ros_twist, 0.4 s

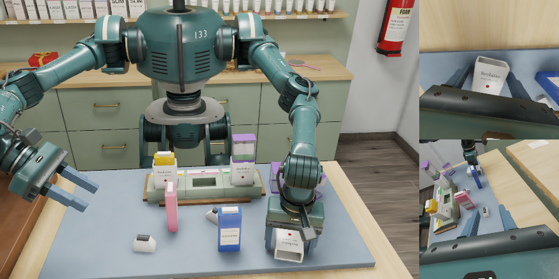R 625 -182 197, 13 81 -58, 99 -17 0, 43. L 632 232 36, -3 1 -100, -25 -97 0, 80. Base. Camera 1153 27 640, -85 5 -52, 6 100 0

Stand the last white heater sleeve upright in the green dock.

right_twist: {linear: {x: 0.000, y: 0.000, z: 0.000}, angular: {x: 0.00, y: 0.00, z: 0.00}}
right_gripper: {position: 0.043}
left_twist: {linear: {x: -0.001, y: -0.001, z: -0.009}, angular: {x: 0.00, y: 0.00, z: 0.00}}
left_gripper: {position: 0.080}
cmd_vel: {linear: {x: 0.000, y: 0.000}, angular: {z: 0.000}}
